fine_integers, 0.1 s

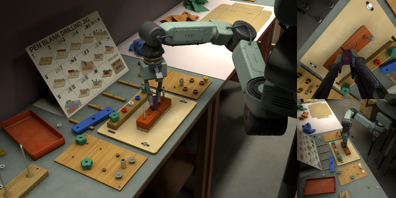R 614 3 949, -1 0 -100, 70 71 0, 17. Base. Camera 58 920 1668, 44 -70 -56, -86 -52 -3
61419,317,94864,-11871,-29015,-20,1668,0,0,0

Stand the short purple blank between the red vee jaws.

61422,322,94539,-11876,-29025,-23,1,-2,-3,0
